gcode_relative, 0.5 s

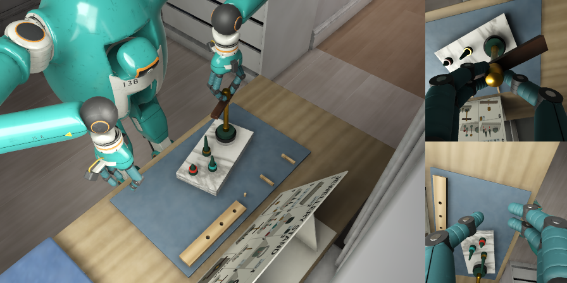R 404 -273 223, 0 0 -100, -96 -28 0, 32, tips 0 -25 145, 12 24 147, -12 24 146. L 392 112 243, 1 1 -100, 26 97 1, 16, tips 0 17 145, 12 -17 146, -12 -16 146. Base. Camera 915 -479 980, -45 45 -77, 73 69 -2

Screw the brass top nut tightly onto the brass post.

T1 G91 G1 X0.0 Y0.0 Z0.0 A0.0 B0.0 C0.0 S32.5
T2 G91 G1 X0.7 Y-1.7 Z-0.3 A0.1 B0.3 C-61.5 S0.7
T2 M100 (thumb) 0.0 -6.2 -3.2
T2 M100 (index) 0.0 5.6 -2.1
T2 M100 (middle) 0.0 5.6 -1.9
